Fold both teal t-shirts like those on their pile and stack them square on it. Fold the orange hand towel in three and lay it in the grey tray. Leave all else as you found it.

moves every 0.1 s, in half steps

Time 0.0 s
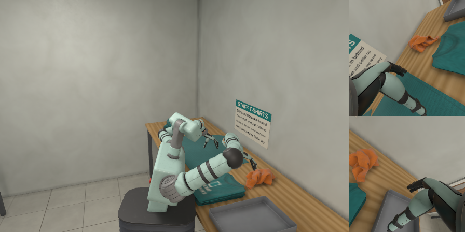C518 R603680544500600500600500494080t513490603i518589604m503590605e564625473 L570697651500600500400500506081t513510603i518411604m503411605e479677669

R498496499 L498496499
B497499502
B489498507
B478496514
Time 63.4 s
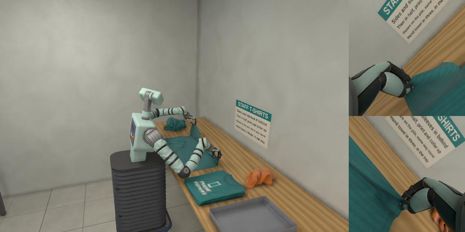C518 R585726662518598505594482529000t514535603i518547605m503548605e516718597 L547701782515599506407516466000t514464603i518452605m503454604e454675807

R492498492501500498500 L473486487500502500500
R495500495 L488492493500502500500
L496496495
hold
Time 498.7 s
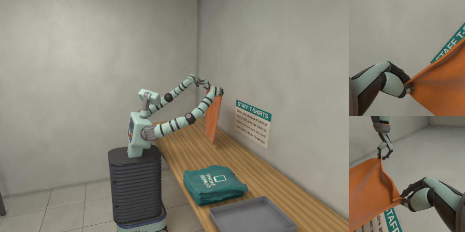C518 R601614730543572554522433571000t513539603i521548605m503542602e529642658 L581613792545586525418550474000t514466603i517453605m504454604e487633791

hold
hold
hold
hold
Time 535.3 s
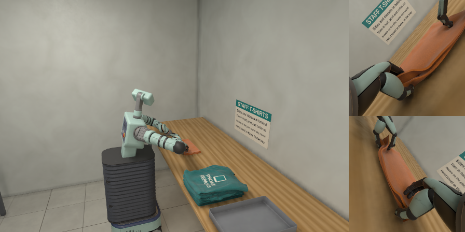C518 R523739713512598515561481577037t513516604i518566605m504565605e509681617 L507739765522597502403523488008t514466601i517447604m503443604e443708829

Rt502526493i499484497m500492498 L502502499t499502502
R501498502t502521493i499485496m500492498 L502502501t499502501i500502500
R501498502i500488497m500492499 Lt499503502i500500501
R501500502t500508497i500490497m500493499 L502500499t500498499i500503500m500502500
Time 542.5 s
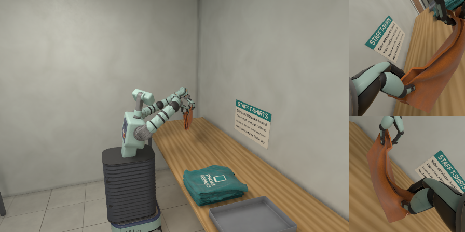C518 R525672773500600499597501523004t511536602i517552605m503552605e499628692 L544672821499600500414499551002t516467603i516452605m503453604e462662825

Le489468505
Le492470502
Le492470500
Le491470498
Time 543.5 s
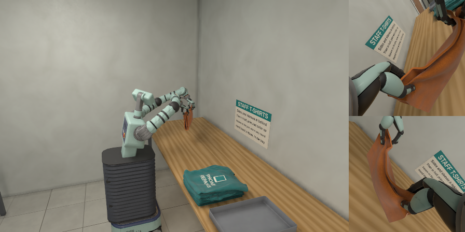C518 R525672773500600499597501523004t511536602i517552605m503552605e499629692 L544672822500600500414500551002t516467603i516452605m503453604e457652827

B501490493
B502480486
B503470478
B503461471
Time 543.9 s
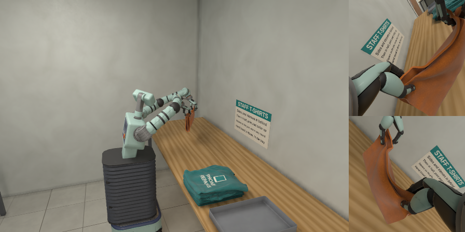C518 R531672761500600499598500518004t511536602i517552605m503552605e502628680 L551672809500600500416500554002t516467603i516452605m503453604e465652816

B504453465
B504446460
B504440456
B505437454
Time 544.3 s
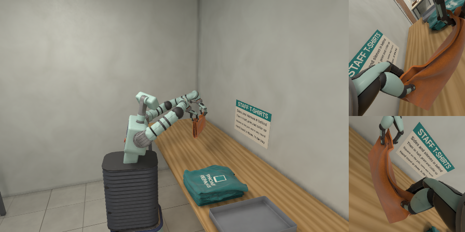C518 R545672723499600499600501506003t511536602i517552605m503553605e506628646 L571672767500600500423500564002t516467603i516452605m503453604e486652786

B505435452
B505435452
B505436453
B504440456
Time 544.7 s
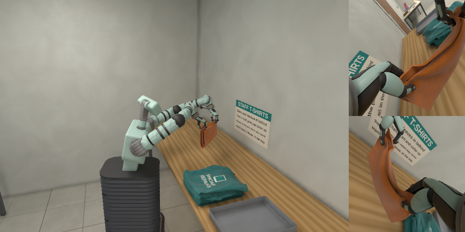C518 R556672674499600500600501492003t510536602i517551605m503553605e506628605 L588672714500600500434499575002t517467603i516452605m503453604e507652746

Lt499480491 B504445460
B504451464
B503459470
Lm501505498 B503468476
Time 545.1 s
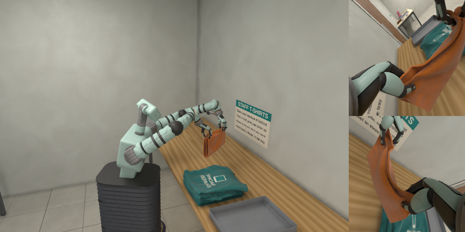C518 R559672636499600500598501481003t510536602i517551605m503553605e502628574 L595672672500600501442499582002t517467603i516452605m503453604e518652714

B502478483
B501489492
B502495496
B507493493
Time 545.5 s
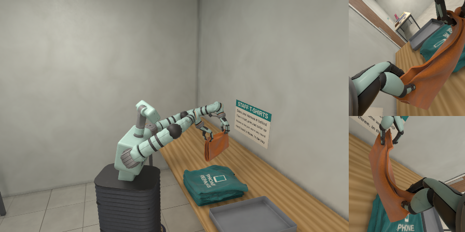C518 R559672625500600500597500477003t510536602i517551605m503553605e500629565 L597671660500600501445500584002t517467603i516452605m504453604e521652704

B513487487
B520479479
B527472472
Li501516494 B532466466
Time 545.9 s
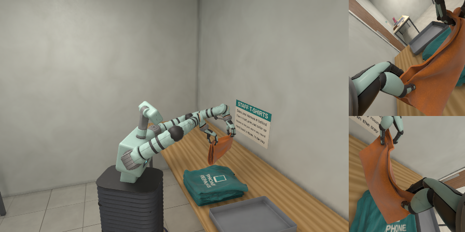C518 R566672607499600500596500471003t510536602i517551605m503553605e504629549 L606672640500600500451500587001t517466603i516452605m504453604e534652686

B536460460
Lt498480491 B540456456
Lt497479490m500505498 B543454454
Lt497478490 B544452453
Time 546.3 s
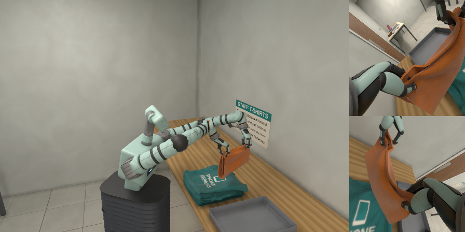C518 R577672566499600500591500459003t509536602i517551605m503553605e507629517 L621672593500600500463500593002t520468604i521453605m504453604e555652649

B544451452
B543452452
B541454455
Lm500505498 B538458458
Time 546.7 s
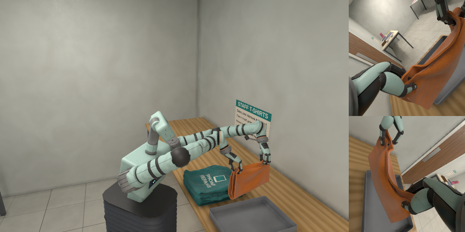C518 R583672518499600500584501446003t509536602i517550605m503553605e506628481 L630672539500600501476499597002t520467604i521453605m504454604e573652605

B534463463
B529468469
Lm500505497 B524475475
Lt496477490i496516493 B517482481
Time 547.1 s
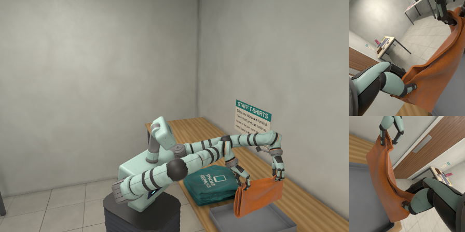C518 R582672486499600500578501438003t509536602i517550605m503553605e502628457 L631672502500600501486499599001t520467604i521453605m504454604e581652574

B510489489
hold
Li492513494
hold
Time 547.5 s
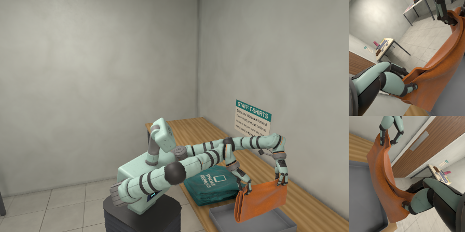C518 R581672480499600500577500436003t509536602i517550604m503553605e501628452 L631671495500600501488499599002t521468604i523454605m504455604e582652568

Lt495476489i493514494
Li496516493
hold
hold
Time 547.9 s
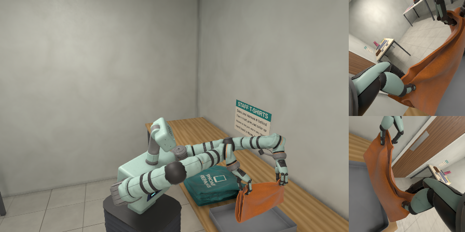C518 R582672480499600500577501436003t509536602i517550604m503553605e502629452 L631672495500600501488499599001t517467604i514452605m503455603e582652567

hold
Li503517493
hold
hold
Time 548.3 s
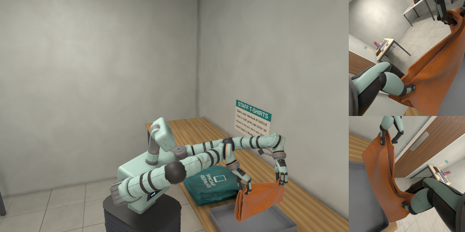C518 R582672481499600500577500436003t509536602i517550604m503553605e502629452 L631672496500600500488500599001t516467604i514452605m503455603e582652567

hold
hold
hold
hold
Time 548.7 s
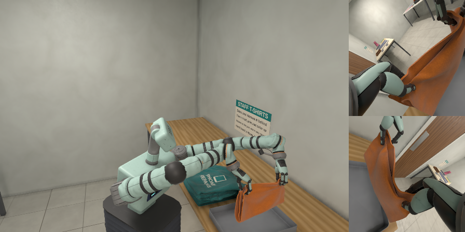C518 R582672481499600500577501436003t509536602i517550604m503553605e502629452 L631672495500600500488500599001t516467604i514452605m503455603e582652567

hold
hold
hold
hold
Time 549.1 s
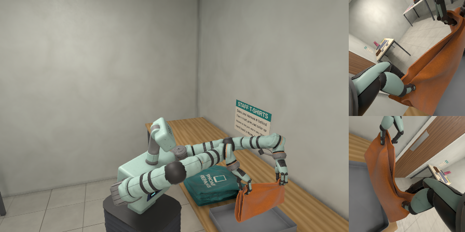C518 R582672481499600500577501436003t509536602i517550604m503553605e502629452 L631672495500600500488500599001t516467604i514452605m503455603e582652567

hold
hold
hold
R498508499 L496508499498500499500
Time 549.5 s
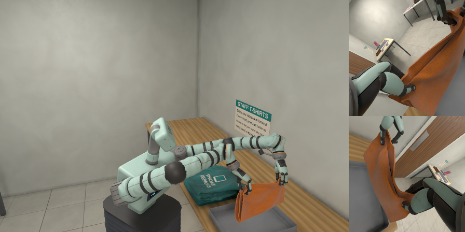C518 R582672481499600500577500436003t509536602i517550604m503553605e502629452 L631672495500600500488500599001t516467604i514452605m503455603e582652567

R497520497499500498500 L498520499493500498500
R499532496499498498500 L500532500487500499500
R501540496499498496500 L502542499485500500500
R501544496497500497500 L502546499485498498500
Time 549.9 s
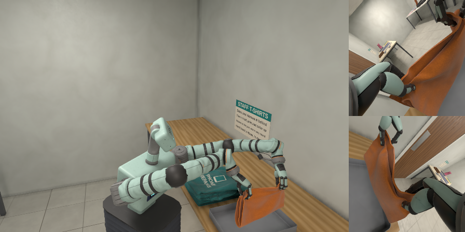C518 R583680480501600499578499437003t509536602i517550605m503553605e503632450 L632679495501600492488508599001t516467604i514452605m503455603e584658573

R501544496 L501544498485500498500
R501546496499500498500 L502544499483500498500
R499546496499500496500 L502546499483500498500
R499546496497502497500 L502548499485500498500
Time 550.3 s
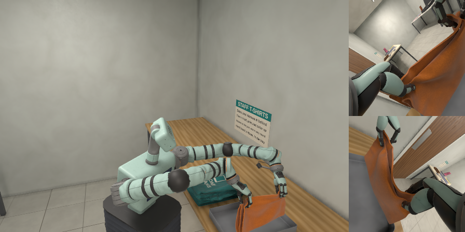C518 R584690479503600498578496437003t509536602i517550605m503553605e505636449 L633690494502598480488520597001t517467604i514452605m503455603e584667579

R499546496497502497500 L500546500485500498500
R501546498497504497500 L500546500485500498500
R501544498499506498500 L499544498485500498500
R499532498499506498500 L499534498489500499500e497526505
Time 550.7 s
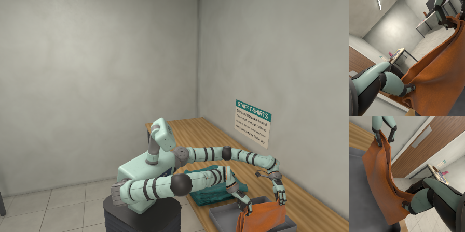C518 R585701478505600496576494435003t509536602i517550605m503553605e507641449 L634701494504595469489531594001t517466604i514452605m503455603e583676583

R498520499 L500520500493500498500
R495508497499502498500 L498506501
L496500499
L496496499
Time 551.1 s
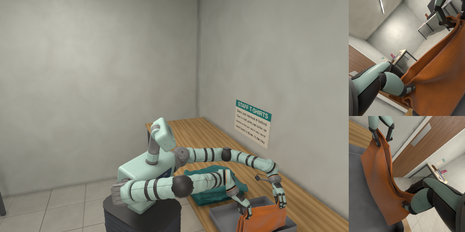C518 R585705478505600495574493433003t509536602i518550605m503553605e508643449 L634705493504594466489534593001t517466604i514452605m503455603e583677584

hold
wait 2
L496494499
L495494497
hold
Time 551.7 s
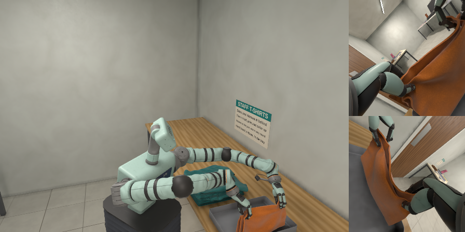C518 R585705478505600496574493433003t509536602i518550605m503553605e508643449 L634705493504594466489534593001t517466604i514452605m503455603e583677584

R496496499
hold
hold
R500496492 L498496492498500501500
R501498481498500499500 L502498483
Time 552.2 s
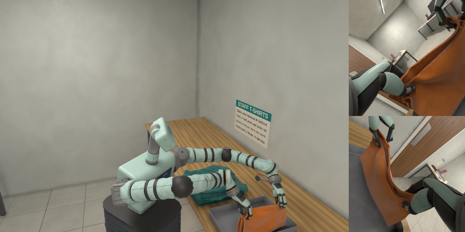C518 R585705477506600495574493433003t509536602i517550605m503553605e508643449 L634705492504594466489535593001t517466604i514452605m503455603e583678583

R503504474495500497500 L506502476496498499500
R505508474495500495500 L506508476494498500500
R497510497493500491500 L498510499492500500500
R488508524490498488500 L490508524493500498500
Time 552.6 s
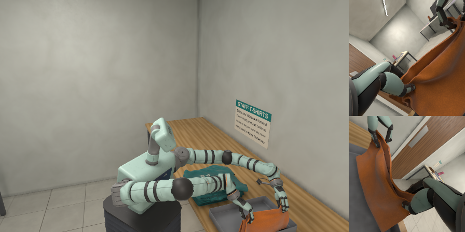C518 R586707474510599491574486434003t509536602i517550605m503553605e508644448 L635707489504592461488539591000t517466604i514452606m503455603e584681581

R484506540490498488500 L485506537495500497500
R484508540492498492500 L484508540496500499500
R485512535492498494500 L487510535498500501500
R486514531493498491500 L488512532
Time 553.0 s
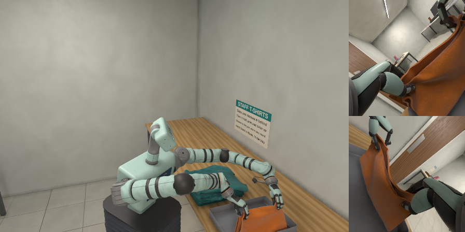C518 R583710483517597484574477437003t509537602i518550605m503553606e509643454 L633710498505591459489541591000t517466604i514451606m503455603e581682590

R486516533494498493500m501490496 L488514530502500501500
R486516533495498495500 L486516531
R486516533 L486516533504500499500
R486518531499498498500 L488518530504500501500
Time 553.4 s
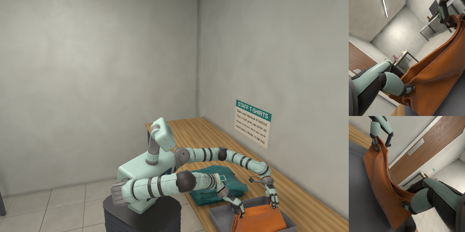C518 R581714490521596482574473438003t509537602i518550605m504554606e512644460 L631714505505592462488539591000t517466604i514451606m503455603e579683597

R487522528e510524512 L489520528504500501500
R489524526500498500500e512536507 L489522526506500500500
R490526524e510534508 L490524524507500502500
R490526524502498499500e510536506 L489526522507500502500
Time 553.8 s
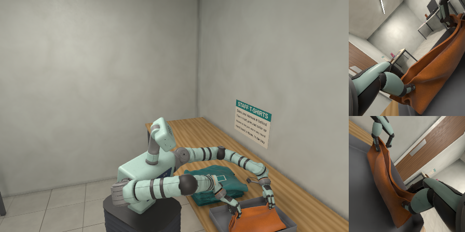C518 R579721495521596482575473440003t509537602i518550605m504554606e514650462 L629721511504594465488535593001t517466604i514452606m503455603e577683601

R490528524e511546501 L489526522508500500500
R491528519502500501500e510542506 L491530521508500500500
R492530517503500503500 L492528517509500502500
R492530517504500505500 L492530515511500501500
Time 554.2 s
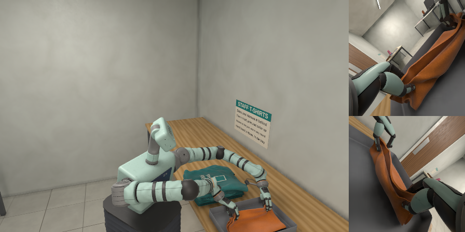C518 R578728500519597484575475439003t509537602i518550605m504554606e516658464 L627728515503596472488529595001t517466604i514452605m503455603e576684603

R492532515505500505500 L492532515511500501500
R493532512505500505500e504540501 L493530512511500501500
R494524508504500505500e503542495 L496522507508500500500
R495514504503500503500e503534495 L497512503506500500500
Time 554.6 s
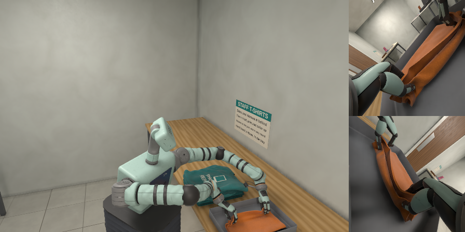C518 R577734503515598487576480438003t509537602i518550605m504553606e516665464 L627734518503597478488523597001t517466604i514452605m503455603e576685603

R496506501 L496506501
hold
hold
R496498501502498499500t506516493 L497498503502500499500
R495498504502498501500t505510496i500491497m500493497 L497498505504502501500t498484493i503514494m500502499
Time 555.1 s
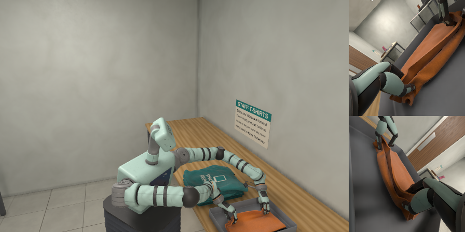C518 R577735503515598488577481439003t509536602i518550605m504553606e517667464 L626735518503598479488521597000t517466604i514452605m503455603e576685603

R493498504503498503500t504496501i500499500m500499499 L498498507506502500500t497499498i504502498m500495501e503492495
R491496507503496503500t504490502i500502500m500500499 L496498507506500500500t496504501i503499500m500496502e501490498
R491494507503496503500t504483502i499509500m500506499 L494496508t495511501i502493500m500490502e500494500
R491494507t503489502i500504500m500502500 L494494510504500499500t495507500i501496500m500495501
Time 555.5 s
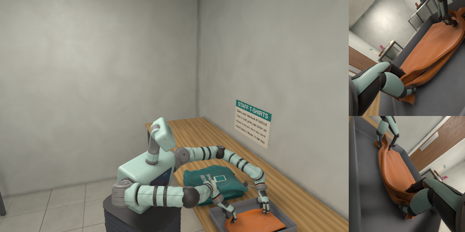C518 R576735504512599491579485440014t512527604i518554605m504554605e516666463 L626735520502599483488517598010t515472605i517449605m503449605e576683604

R490494509502498501500t501489501i500507500m500506500 L494494510506500500500t496511499i501491499m500491500
R490494509503498503500t500497500i500502500m500502500 L494494510t499502500i500498500m500499500
R491496507503498503500t499493500i500507500m500508500 L494494510504500501500t500505500i500495500m500495500
R492494508503496503500t499499500i500502500m500502500 L494492510504500501500t501502500m500498500
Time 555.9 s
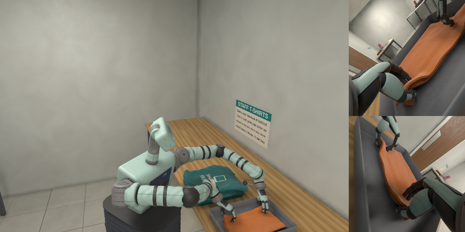C518 R574735506510599493580487441029t513518604i518560605m504560605e516666463 L625735523501599487488513598023t512479604i518443605m503443605e576681605

R492492508t499494500i500506500m500506500 L494492510504500501500t501508500i500492500m500492500
R492492508502498501500t500498500i500502500m500502500 L494492510504500501500t501502500i500498500m500498500
R491490507503498503500t500493500i500507500m500507500 L496488509504500499500t500506500i500494500m500494500
R493486504503498503500 L496484507504500499500t500507500i500493500m500493500
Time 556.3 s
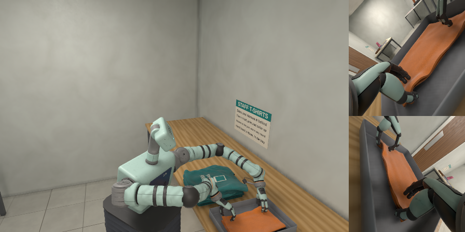C518 R573734508508600495581490442039t513514605i518565605m504565605e516665463 L625734525501599490488510599034t513484604i518437605m503438606e575679606

R494476502 L495476504
R496468501 L496468501
R498460501 L496458501
R498454501 L496452499
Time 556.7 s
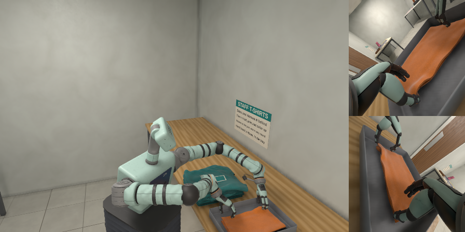C518 R573728509508600495582491443047t513509605i518569605m504569605e516661462 L625727526501600491488509599047t513490604i518431605m503431606e575676607

R498454499 L498454499
R497458497 L499458498
R497468497 L499468496
R498476499 L497476497
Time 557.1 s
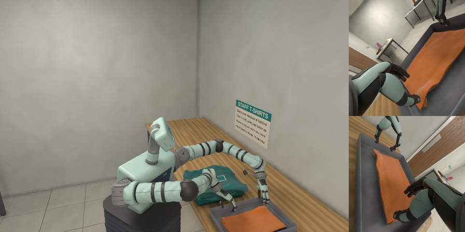C518 R573719508508600495582491443047t513509605i518569605m504569605e515656461 L625719525501600491488509599047t513490604i518431605m503431606e575673607

L498486499
hold
hold
R498496499 L496498501502500499500t500498500m500501500
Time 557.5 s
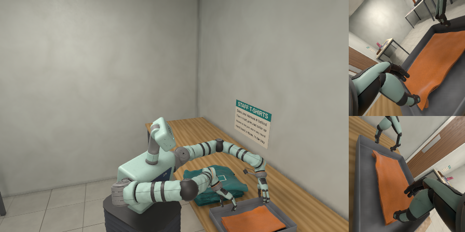C518 R573718508507600495582491443047t513509605i518569605m504569605e515655461 L625718525501600491488509599047t513490604i518431605m503431606e575672607

L496500499i500502500m500502500
L498504499502500499500t500496500i500503500m500503500
L498506499502500501500t500496500i500505500m500505500
L498508499i500502500m500501500
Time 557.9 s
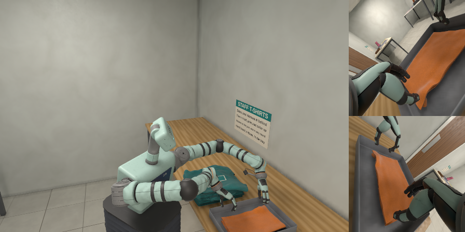C518 R573718508507600495582491443047t513509605i518569605m504569605e515655461 L625720525500600493488507599040t513487604i518434605m503435606e575673606

L498508499502500499500t501489499i500506500m500504499
L498506499t500497500i500504500m500505500
L496506499502500499500t499500500i500502500m500502500
L496508499t500495499i500504499m500503499
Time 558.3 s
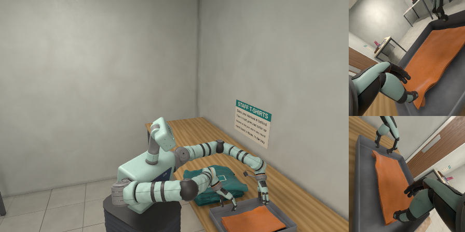C518 R573718508507600495582491443047t513509605i518569605m504569605e515655461 L625722525501600494488506599032t513482604i518438605m503438605e576674605

L498508499502500499500t500501500i500501500m500501500
L498506499t500494499i500504499m500503499
L496506499t500499501i500502501m500503501
L496508499t500495500i500503500m500501500
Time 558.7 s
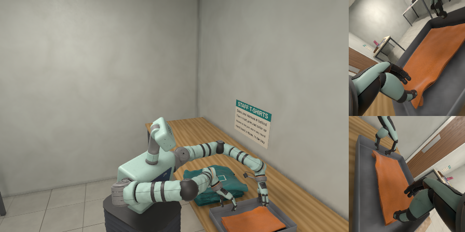C518 R573718508507600495582491443047t513509605i518569605m504569605e515655461 L625725525501600495488505599025t513478604i518441605m503441605e576675605

L498508499502500499500t500501501i500499501
L498508501t500498500i500504500m500504500
L498508501t500496499i500504499m500503500
L498506499t500498500i500503500m500502500
